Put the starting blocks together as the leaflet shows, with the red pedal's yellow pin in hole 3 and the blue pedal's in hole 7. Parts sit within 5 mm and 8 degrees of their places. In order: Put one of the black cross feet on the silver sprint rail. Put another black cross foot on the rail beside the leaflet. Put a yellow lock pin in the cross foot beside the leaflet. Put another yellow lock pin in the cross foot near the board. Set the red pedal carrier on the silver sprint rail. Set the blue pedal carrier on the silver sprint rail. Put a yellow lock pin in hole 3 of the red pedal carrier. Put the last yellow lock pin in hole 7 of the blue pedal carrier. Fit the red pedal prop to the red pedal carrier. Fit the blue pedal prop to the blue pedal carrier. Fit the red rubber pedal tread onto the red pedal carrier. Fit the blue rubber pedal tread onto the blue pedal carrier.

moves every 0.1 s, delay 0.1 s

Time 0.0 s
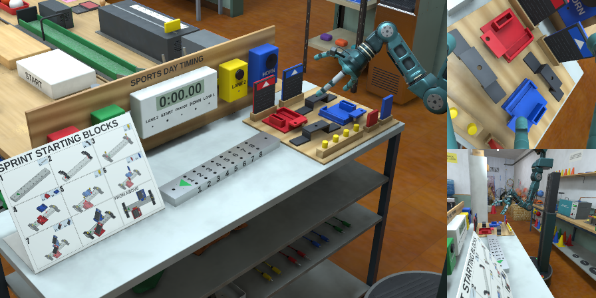C532 R586729728443571541543484589148t500416653i573542653m427542653e667724685

hold
B500500502
B500500507
B500500514
B500500521
B500500527
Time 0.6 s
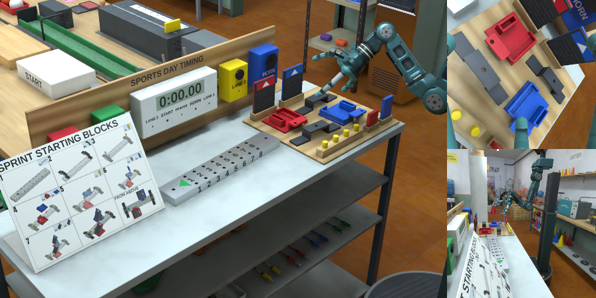C532 R584729724441571538540484590148t500416653i573542653m427542653e666724684

B500500533
R499500499 B500500539
B500500545
B500500551
B500500556
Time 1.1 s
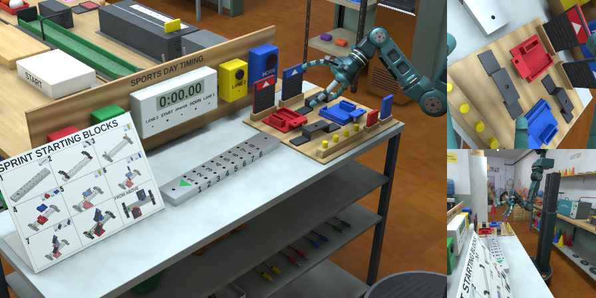C532 R574729706436571529525484595148t500416653i573542653m427542653e662724680

B500500561
B500500565
B500500569
B500500572
R500500499 B500500575
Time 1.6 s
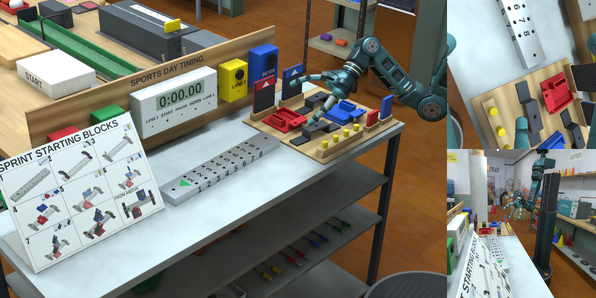C532 R565729675431571512500484599148t500416653i573542653m427542653e657724672

B500500578
B500500580
B500500583
B500500584
B500500583
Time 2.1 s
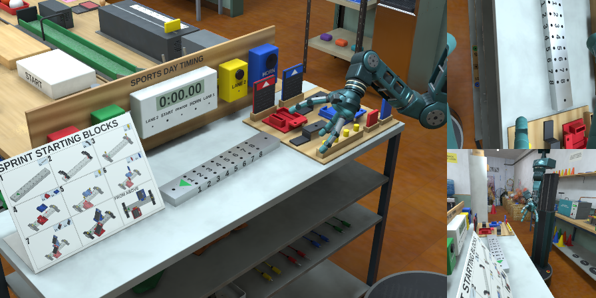C532 R565729635431571490470484594148t500416653i573542653m427542653e653724660

B500500583
B500500583
B500500581
B500500580
B500500578
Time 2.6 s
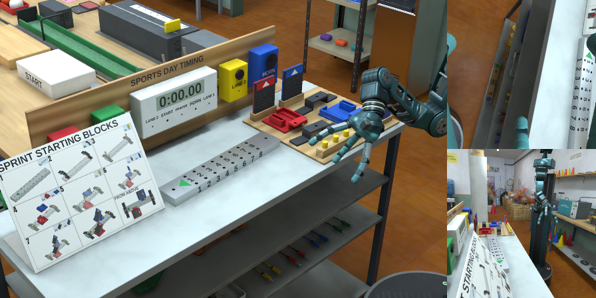C532 R577729597437571469442484580148t500416653i573542653m427542653e653724648

B500500575
B500500571
B500500568
B500500564
R500500501 B500500559
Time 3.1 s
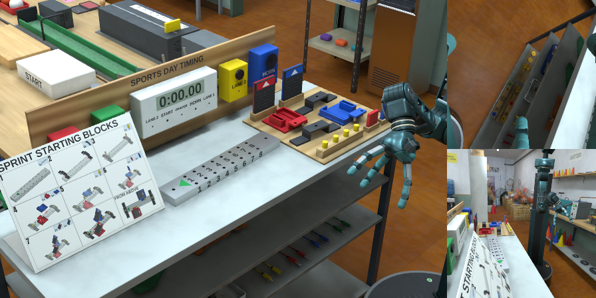C532 R597729569448571453423484562148t500416653i573542653m427542653e657724639

B500500554
B500500548
B500500542
B500500537
B500500531
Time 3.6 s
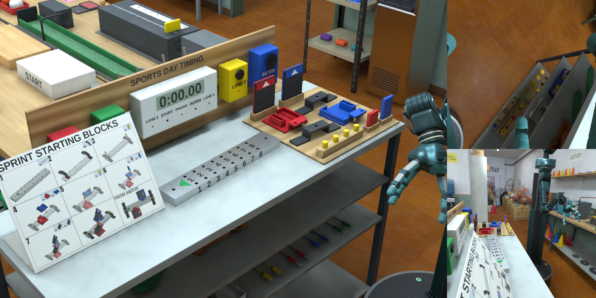C532 R614729553457571444413484547148t500416653i573542653m427542653e660724633

B500500524
R499500501 B500500518
B500500512
hold
B506500500
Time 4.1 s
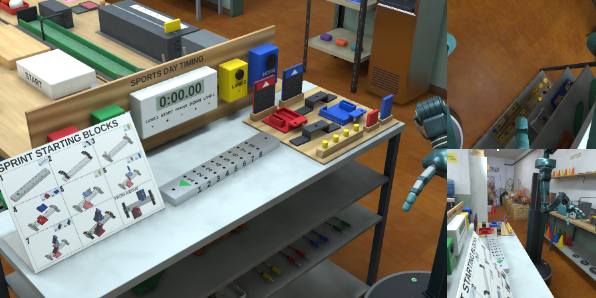C532 R620729549461571442410484542148t500416653i573542653m427542653e661724631

B516500499
B528500500
B539500500
R495502497 B549500500
B556500500
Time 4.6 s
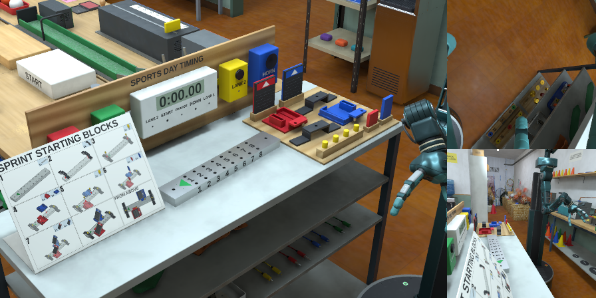C532 R606729541460571442410484542148t500416653i573542653m427542653e647724623

B561500500
B563500500
B563500500
B560500500
B555500500
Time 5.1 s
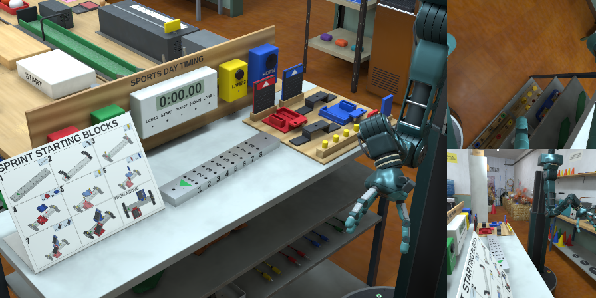C532 R575729524461571442410484542148t500416653i573542653m427542653e617724606

B548500500
B539500500
B527500500
B515500500
B505500499
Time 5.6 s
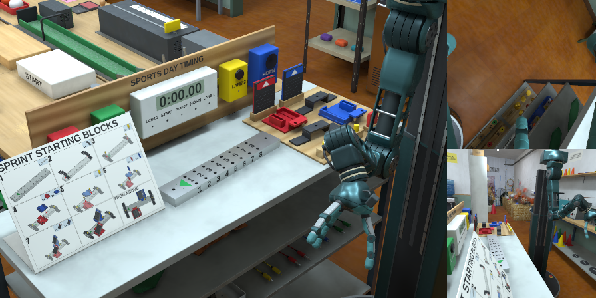C532 R558730514461571442410485542148t500416653i573542653m427542653e600724597

B500500495
B499500487
B500500479
R497501500 B500500471
B500500465
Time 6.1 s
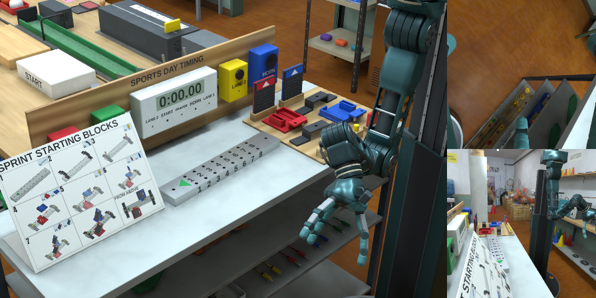C532 R553729519457571444413484547148t500416653i573542653m427542653e599724599

B500500458
R501499501 B500500452
B500500446
B500500440
R499500500 B500500435
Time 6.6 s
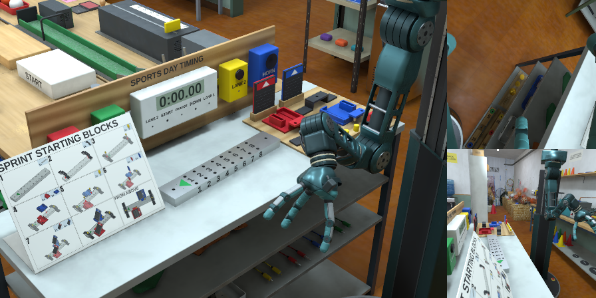C532 R535729536447571454424484563148t500416653i573542653m427542653e595724605

B500500431
B500500427
B500500424
B500500421
R500500501 B500500420
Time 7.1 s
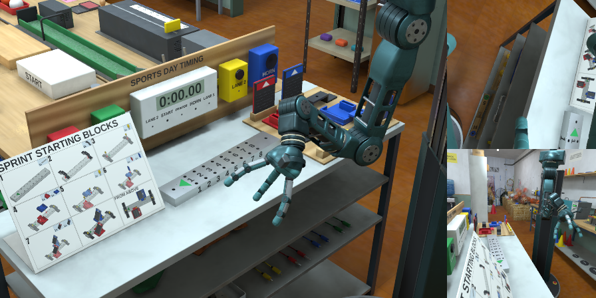C532 R515729566436571470444484581148t500416653i573542653m427542653e592724615

B500500418
B500500417
B500500418
B500500418
B500500420
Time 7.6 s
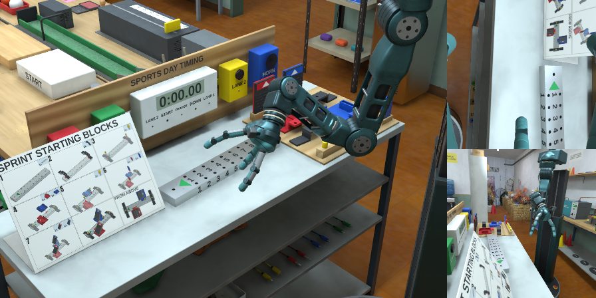C532 R503729605430571491472484595148t500416653i573542653m427542653e592724628

B500500422
B500500425
B500500429
B500500433
B500500438
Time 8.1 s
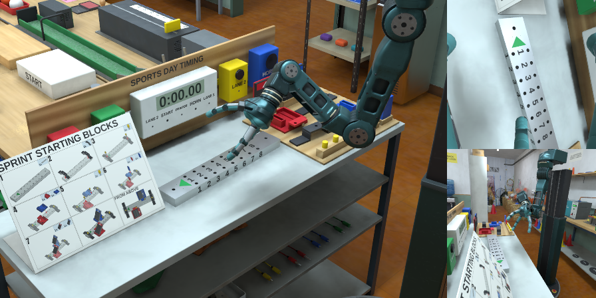C532 R504729641431571511500484599148t500416653i573542653m427542653e596724638

B500500443
R500500499 B500500448
B500500455
B500500462
B500500468
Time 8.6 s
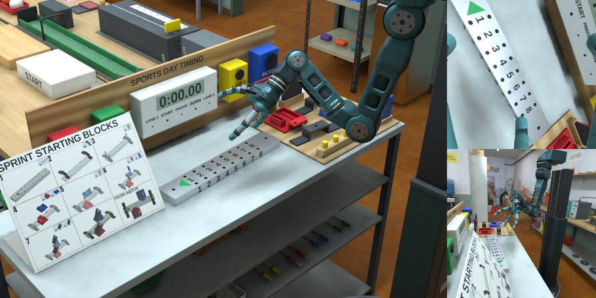C532 R510729665434571524519484597148t500416653i573542653m427542653e599724644

B500500475
R500500499 B500500483
R499500499 B500500491
hold
hold
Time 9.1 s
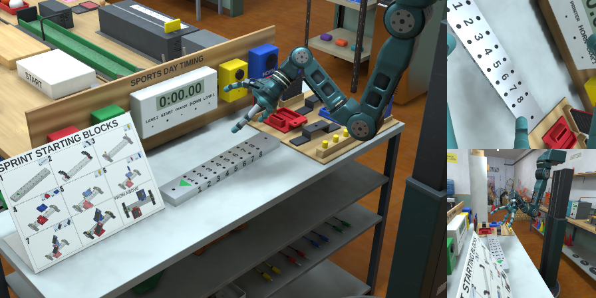C532 R513729671436571528524484596148t500416653i573542653m427542653e601724645

R507503506502499501500t500502500i499499500m501499500 B500500500
R515507513505498503500t500507500i494497500m506497500
R522510518512495508500t500512500i490494500m510494500
R526511521520491511500t500507500i498499500m502499500
R528512522526489505500t500507502i490494503m510494503
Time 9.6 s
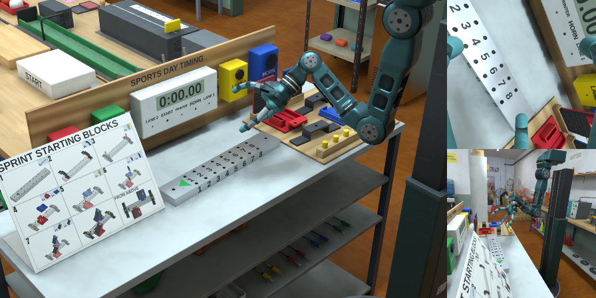C532 R521733679426558534519470593132t500427653i565537653m435537653e612726640

R527512523529489496500t500496500i499499500m501499500
R526512524528490488500t500499499
R525512524527491483500t500501499i501501498m499501498
R525511524526492481500t500503500i498499500m502499500
R526511523525492480500t500515502i481489502m519489502
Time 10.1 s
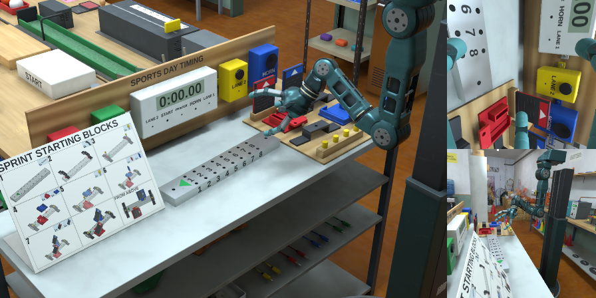C532 R536739692429552548490426566127t500428653i562536653m438536653e618726636

R526511523524491479500t500501500i500500499m500500499
R526511523524491478500t500505500i494497500m506497500
R526511524524491478500t500494498i509505498m491505498
R525511524522491477500t500496499
R526511525520490475500
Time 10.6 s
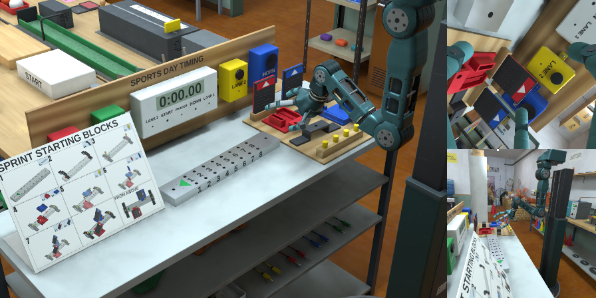C532 R551746706441555560449418524121t500431653i559534653m441534653e620726634

R527511525518489474500
R527511525515488473500
R526511526510487473500
R524510526503486472500
R522510524495486473500
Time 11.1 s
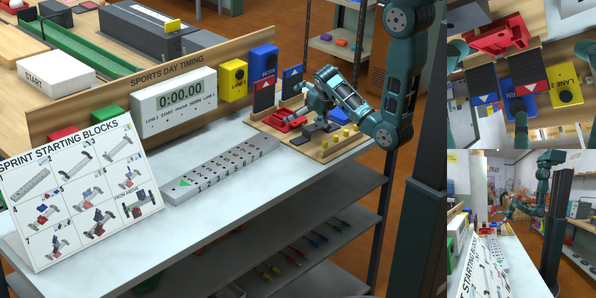C532 R566752719456568559413452490125t500429653i562536652m439536653e617726636

R521512523488488477500
R520514522485491482500
R515516516490495489500
R509516508
R504510502
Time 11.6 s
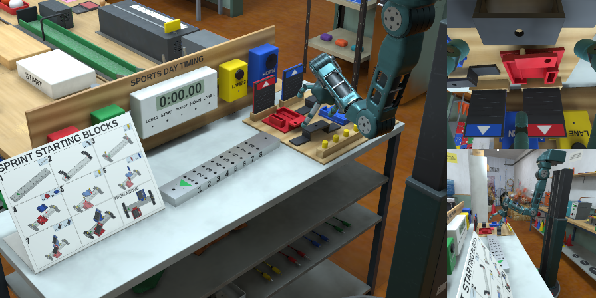C532 R576761729470587540405475483125t500429653i562536652m438536652e609725649

hold
R500500500
hold
hold
R500500500
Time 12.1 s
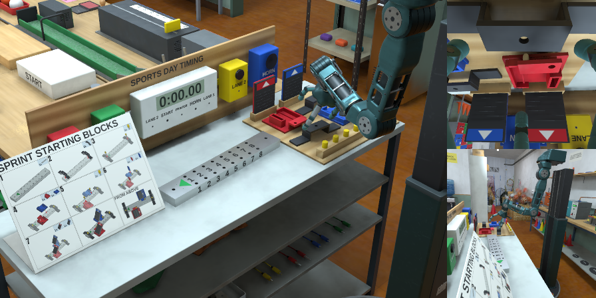C532 R576762729470586540405475483125t500429653i562536652m438536652e610725648

R500503499
R499511499
R498516500t500507500i495497500m505497500
R497516501t500513500i490494500m510494500
R498512501500501500500t500512500i490494500m510494500
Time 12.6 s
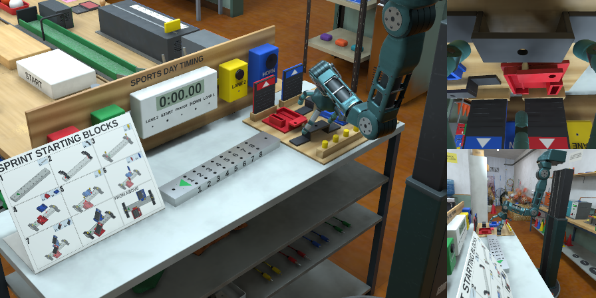C532 R575768729470586540405475483114t500436653i557533652m443533652e610725648

Ri491495500m509495500
Rt500492500i501500500m504497500
Rt500495500i497498500
R500501500t500502500i491495500m506496500
Rt500510500i485491500m512493499
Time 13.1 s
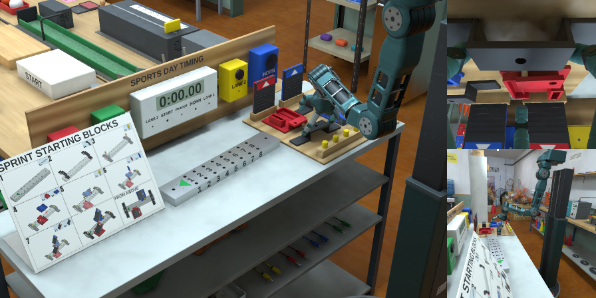C532 R575769729471587541404475484103t500435653i552530652m452528652e610725648

R501500500t500510501i485491500m513493499
R501500499t500514500i481489498m514492498
R501500499t500517499
hold
R500496500
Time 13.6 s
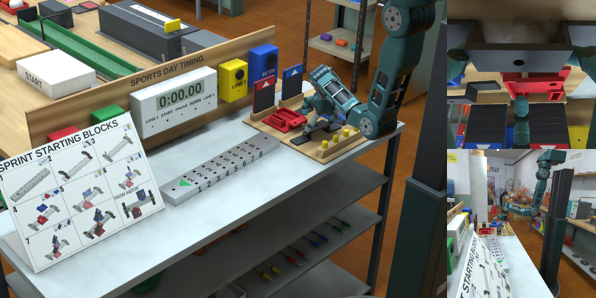C532 R575769729471587541404475484088t500437652i550529652m469518651e610725647

R500490500
R500484500
R500482500
R500484500
hold
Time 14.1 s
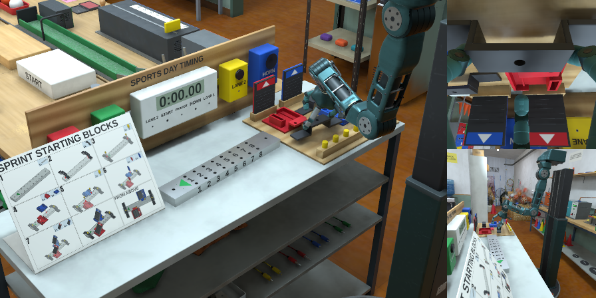C532 R575762729471586541405475484087t500438652i550529652m470517650e610725648

hold
hold
R494495496499498499500
R487490493499496497500
R482490491500489494500
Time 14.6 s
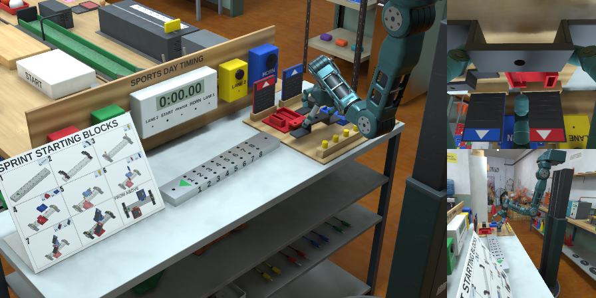C532 R573760727471587539405477482087t500438652i550529652m470517650e608724649

R479493490500482490500
R477495489503476488500
R476496488506473487500
R477497487509471488500
R476497486510470489500
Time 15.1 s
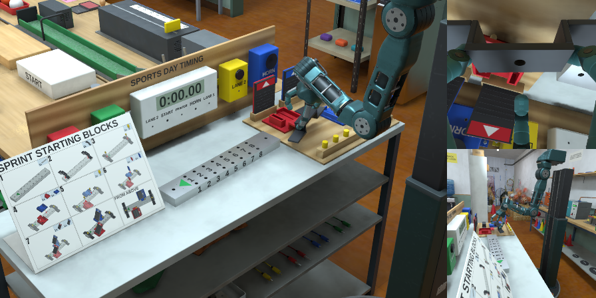C532 R560757721475590535420500440087t500438652i550529652m470517650e607725646

R476497486509469490500
R476498487508469492500
R475499488505469493500
R476500488501469494500
R478500490494469497500
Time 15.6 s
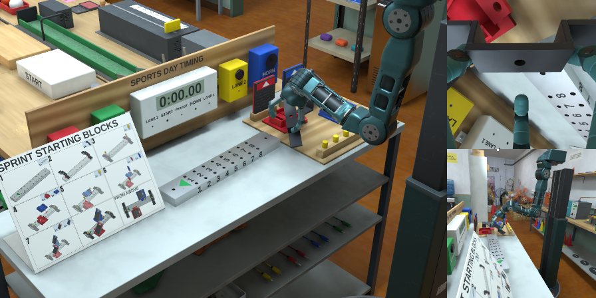C532 R546757713469591528469519407087t500438652i551529652m470517650e609725642

R481500492487470499500
R483500494482472501500
R483501494481474503500
R482502493481476505500
R482504493482480506500
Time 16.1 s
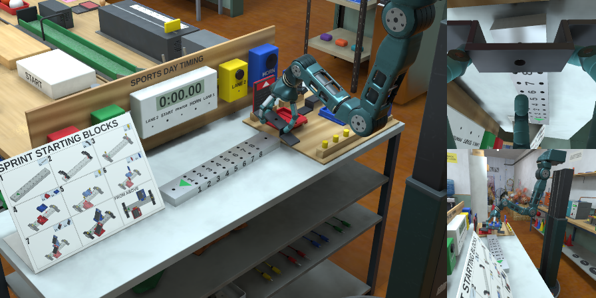C532 R536758708463591481520488403087t500438652i551529652m470517650e602723654

R486508493488488504500
R490512494495495502500
R495508496
R499502498
hold
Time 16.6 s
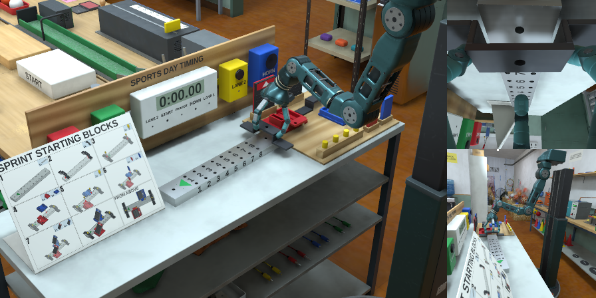C532 R531762705462586466532478408087t500438652i551529652m470517650e599721658

R500499500500500500500
R500500500t500514500i480490498
R500503500
R500505499501500500500i480490498
R500504500i480490498
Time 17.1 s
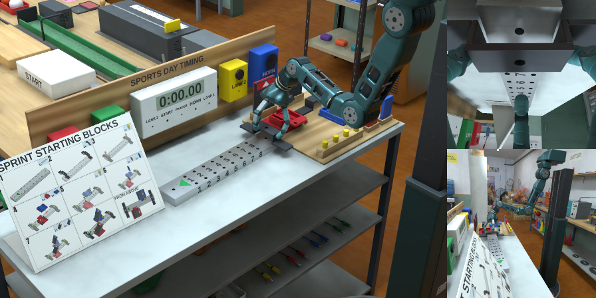C532 R531764705462586467532478408087t500438652i551529652m470517650e600721658

R499503501500500499500i480490498
R498504502498500498500i480490498
R498506502497500497500i480490498
R499509501i480490498
R500511500499500499500i480490498
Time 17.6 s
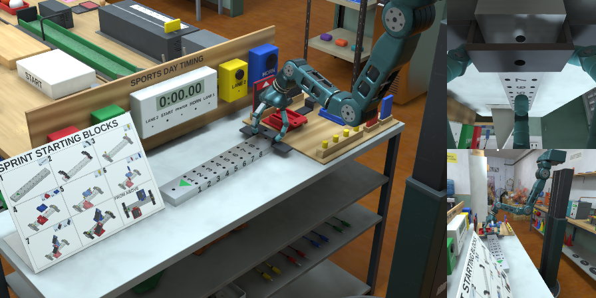C532 R530767706465586464532475409087t500438652i551529652m470517650e598720660

R501512500i480490498
R501510500i480490498
R501506500i480490498
R500501500i480490498
Ri480490498
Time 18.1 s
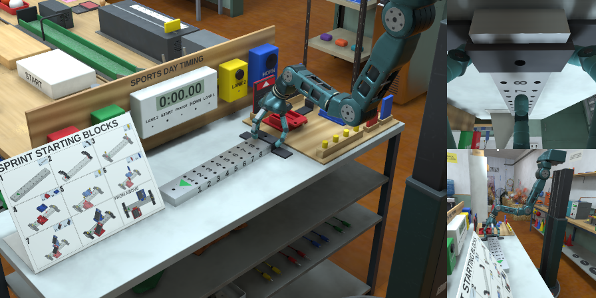C532 R530771706465586463532474409087t500438652i551529652m470517650e598720660

Ri480490498
R500501500t500511500i485493499
Rt500504500i495498500
Rt500499500i501500500m499500500
Rt500499500m499501500
Rt500498500i501501500m498501500
Rt500498500i502501500m497502500
Rt500495500i504503500m493504501
Rt500492500i509505500m483510501
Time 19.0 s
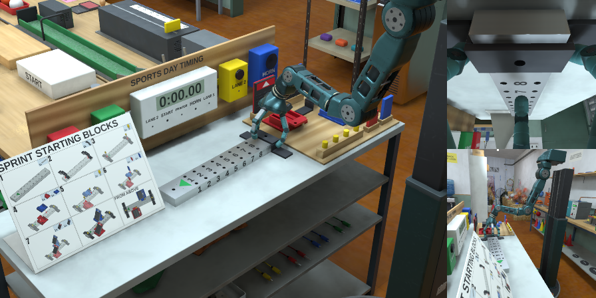C532 R530772706465586464531474409096t500433652i554531652m466519651e598720660

Rt500489500i512507500m474515501
Rt500489501i513507500m473515501
Rt500494500i507504500
Rt500499500i501501500
Rt500503500i497499500
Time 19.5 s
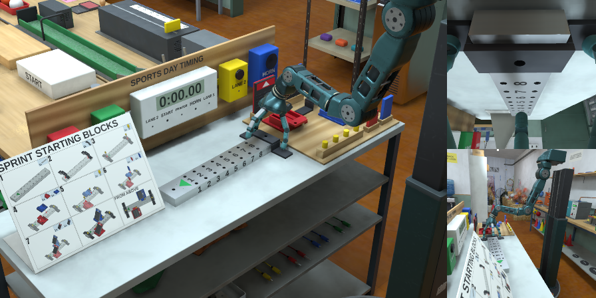C532 R530772706465586464531474409138t500421652i568539652m435537653e598720660

Rt500503500
R500498500
R501491501
R503483503
R509477510503501499500
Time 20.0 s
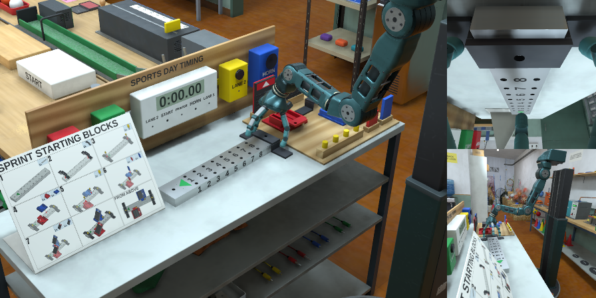C532 R531768706465586464531474409135t500424652i566538652m435538653e598720660

R515474516506502498500t500502500i497498500m502499500
R518479518510504497500t500504500i496498500m503498500
R518486518514506496500t500504500
R516491516516506496500t500502501i496497501m504498501
R514492514517506497500t500499500i499500500m501500500
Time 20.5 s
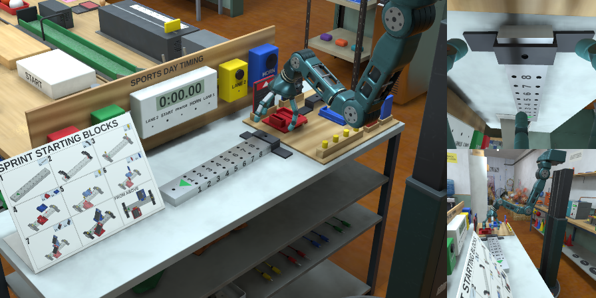C532 R540758716468594486522493403126t500428653i562536653m438536653e601722657

R513493513517507497500t500501501i497498501m503498501
R513494513517507498500t500506501i491495501m509495501
R514494514517506499500t500501500i501501500m499500500
R514494514517506499500t500499499
R516492516517508500500m495503499
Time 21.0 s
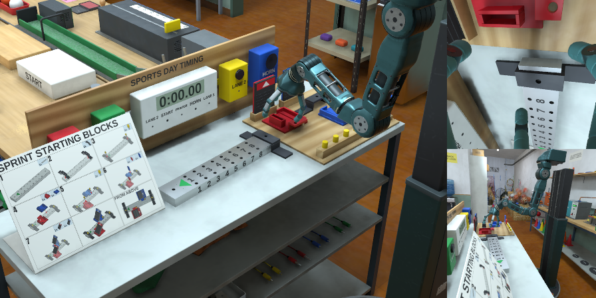C532 R548754725472594521510524404122t500430653i559534653m441534653e607724648

R520491520516509500500
R527488528512509500500
R531485534507510500500
R533484537503511500500
R534485538500510499500
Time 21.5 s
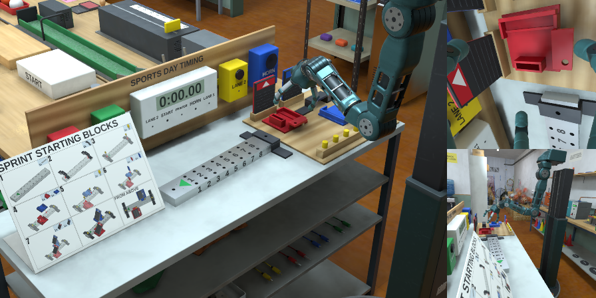C532 R563747741477588543493542410125t500429652i561535653m439535653e609724649

R531486535494509497500
R526486531489508496500
R521488525485507495500
R517491521484505493500
R515492519484505492500
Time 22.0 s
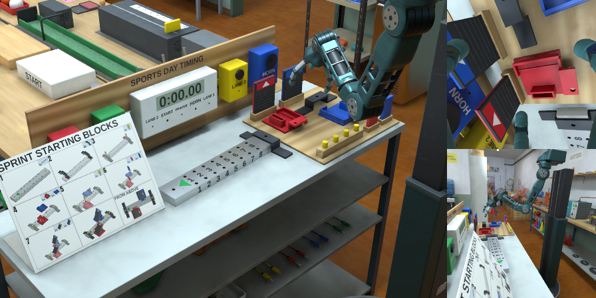C532 R577741757490596525483523404125t500429652i561536653m439535653e603717671

R514492518484505492500
R514492518484505492500
R515492519485505492500
R517491522486504491500
R520489524488503491500
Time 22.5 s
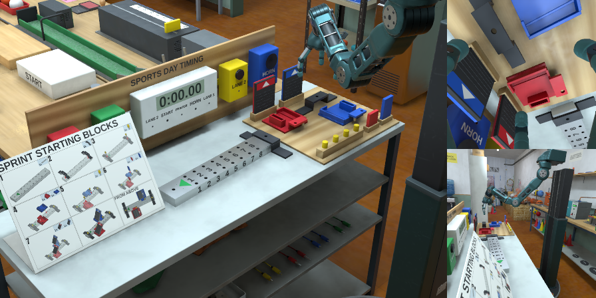C532 R586736767507600496476497403125t500429652i561536653m439535653e598701694

R518490520492503494500
R514493515496502498500
R508496508
hold
hold
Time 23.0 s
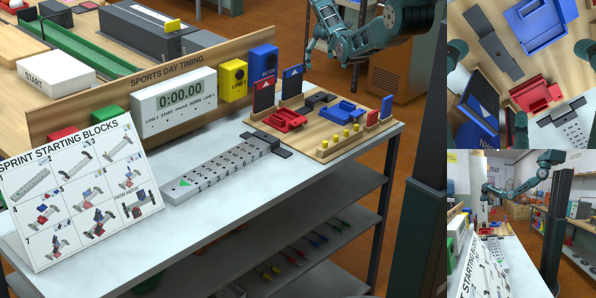C532 R592733774512598487473491404125t500429652i561536653m439535653e598691703

hold
hold
hold
R501502500
R501508500e500508500
